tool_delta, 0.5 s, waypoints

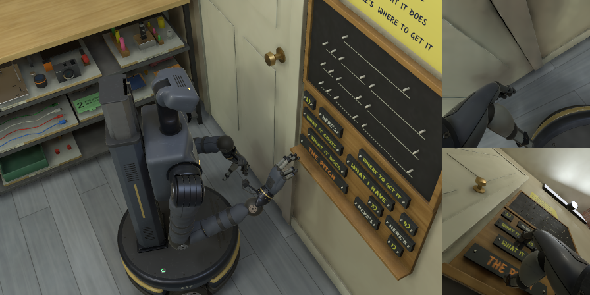R 186 1536 1313, 86 -2 50, -1 -100 -1, 62, tips 15 9 124, 23 85 125, 6 85 125, -10 40 66, -21 39 60. L -46 1865 1540, -29 94 -18, -79 -35 -51, 96, tips 15 12 123, 21 -106 124, 4 -106 125, -13 -107 122, -28 -104 102. Base. Camera 2207, -4 73 68, 100 6 0

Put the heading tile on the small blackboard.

R500491500500500500501t500500500i500499500m500500500r500500499l500500500 L500497508500500500500 B500500500
